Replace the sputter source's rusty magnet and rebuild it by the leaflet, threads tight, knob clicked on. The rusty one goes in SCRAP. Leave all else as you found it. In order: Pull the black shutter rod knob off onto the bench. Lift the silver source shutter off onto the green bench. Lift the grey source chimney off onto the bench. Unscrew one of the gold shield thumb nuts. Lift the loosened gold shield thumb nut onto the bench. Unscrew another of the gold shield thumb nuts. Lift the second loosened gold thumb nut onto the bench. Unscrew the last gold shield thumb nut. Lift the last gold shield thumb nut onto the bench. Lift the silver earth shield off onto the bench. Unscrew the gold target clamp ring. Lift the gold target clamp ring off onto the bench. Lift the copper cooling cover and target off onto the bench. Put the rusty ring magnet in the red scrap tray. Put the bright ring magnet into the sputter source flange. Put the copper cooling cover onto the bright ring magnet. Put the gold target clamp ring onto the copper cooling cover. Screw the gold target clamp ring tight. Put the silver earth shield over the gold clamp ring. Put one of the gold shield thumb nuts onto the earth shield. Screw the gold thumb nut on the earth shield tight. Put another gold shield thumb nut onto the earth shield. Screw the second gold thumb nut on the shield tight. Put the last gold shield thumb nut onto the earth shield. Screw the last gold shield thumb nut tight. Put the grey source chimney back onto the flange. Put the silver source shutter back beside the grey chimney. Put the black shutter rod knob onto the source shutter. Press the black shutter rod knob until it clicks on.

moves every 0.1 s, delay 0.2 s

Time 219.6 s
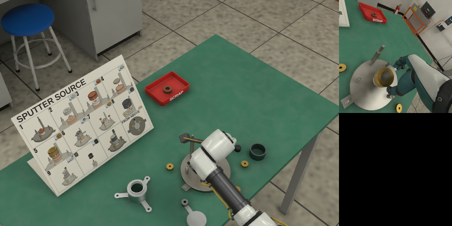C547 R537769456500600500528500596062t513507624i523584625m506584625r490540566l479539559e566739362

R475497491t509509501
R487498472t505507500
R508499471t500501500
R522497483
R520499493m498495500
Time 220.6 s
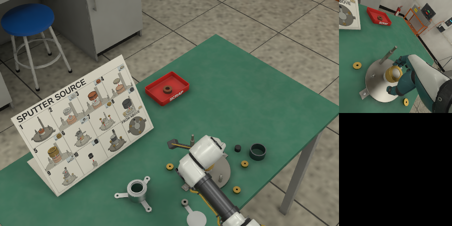C547 R529769450499600501527499596067t515508624i525589625m506592626r490540566l479539559e561742357

R523500489i497493501m499486499
R508500501i496490501m500487499
R488498514t500505500i499496501m501500500
R484498514i501501500m501506501
R491498506m501506501
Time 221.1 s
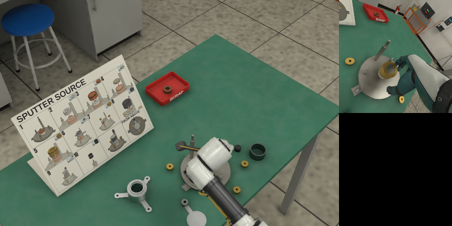C547 R535769449500600501528500596060t515508624i523589626m505578625r490540566l479539559e567743357

Rt500504500m500503500
Rt500504500m500502500
Rt500504500
Rt500499500m500499500
Rt500507499i500496500m500495499r500500499l500500499
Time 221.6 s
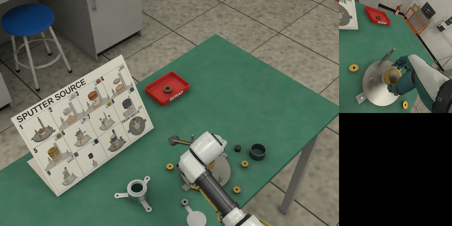C547 R531769453500600500528500596058t515514624i524589626m506585625r490540566l479539559e561740360

Rt501517497i500491500m500490498r500500497l500500498
Rt502527494i499487500m500487498l501500497
Rt502527494i499490500m500489498r500500497
Rt502529493i499489499m500485497r500500497l501501498
Rr500500497l500500498
